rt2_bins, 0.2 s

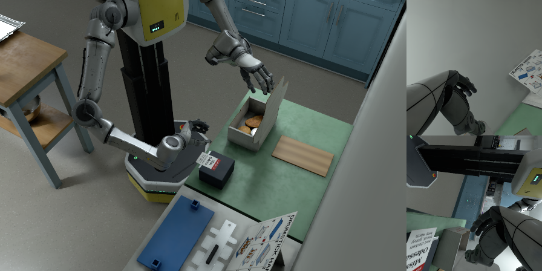R 555 -139 168, 37 79 -50, -91 42 0, 42, tips 14 22 134, 25 80 135, 6 80 135, -11 80 131. L 641 58 371, 62 -1 -79, -79 1 -62, 68, tips 12 -9 134, 25 -93 136, 6 -93 135, -11 -94 131. Base. Camera 1330 -789 1449, -48 39 -78, 65 76 -1

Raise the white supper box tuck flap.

0 128 128 128 128 128 128 153 128 128 128 128 128 128 128 128 128 128 128 128 128 128 128 128 128 128 87 128 128 128 128 128 128 128 128 128 128 128 128 134 98 151
